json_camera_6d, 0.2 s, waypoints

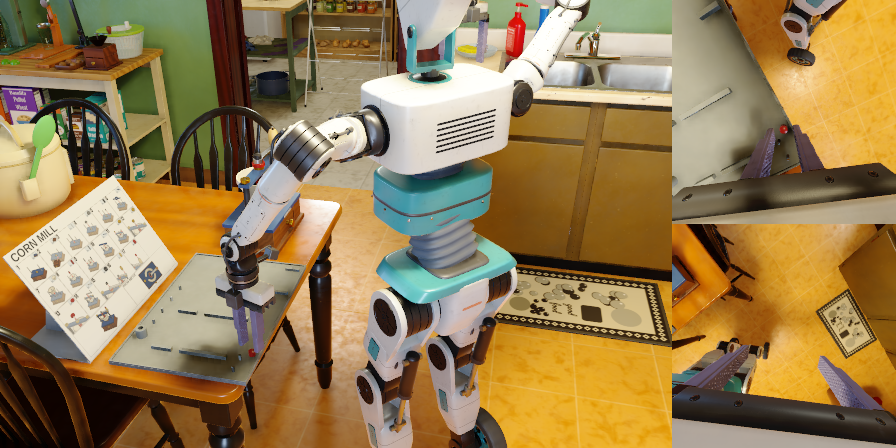R 372 -479 1889, 3 87 49, 86 -27 43, 128. L -190 265 1433, 3 87 49, 83 25 -49, 34. Base. Camera 1732, -3 -87 -49
{"right": {"position": [0.372, -0.479, 1.889], "rotation": [-0.511, -0.409, 0.756, 0.859, -0.271, 0.434], "gripper": 0.128}, "left": {"position": [-0.190, 0.265, 1.433], "rotation": [0.554, -0.423, 0.717, 0.832, 0.252, -0.494], "gripper": 0.034}, "base": [0.000, 0.000, 0.000]}

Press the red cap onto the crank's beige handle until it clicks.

{"right": {"position": [0.372, -0.479, 1.890], "rotation": [-0.511, -0.409, 0.756, 0.859, -0.270, 0.434], "gripper": 0.128}, "left": {"position": [-0.189, 0.278, 1.441], "rotation": [0.554, -0.422, 0.718, 0.832, 0.252, -0.494], "gripper": 0.034}, "base": [0.000, 0.000, 0.000]}
